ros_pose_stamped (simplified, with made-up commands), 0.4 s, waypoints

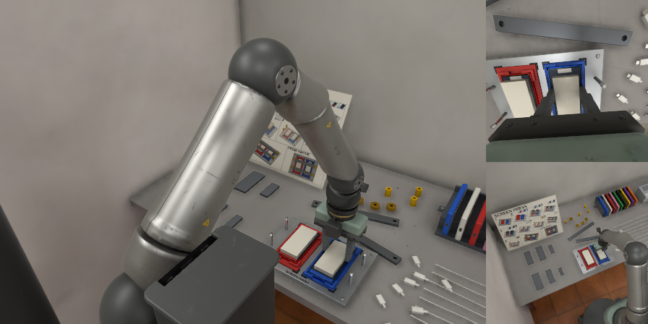R -49 -478 43, 0 0 -100, -100 1 0, 48. Camera -318 177 757, 54 -64 -55, -79 -62 -5
pose: {position: {x: -0.0490, y: -0.4777, z: 0.0434}, orientation: {x: 0.705, y: -0.709, z: 0.000, w: 0.001}}
gripper: {position: 0.0482}

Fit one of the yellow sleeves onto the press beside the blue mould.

pose: {position: {x: -0.0487, y: -0.4787, z: 0.0504}, orientation: {x: 0.705, y: -0.709, z: 0.000, w: 0.000}}
gripper: {position: 0.0623}
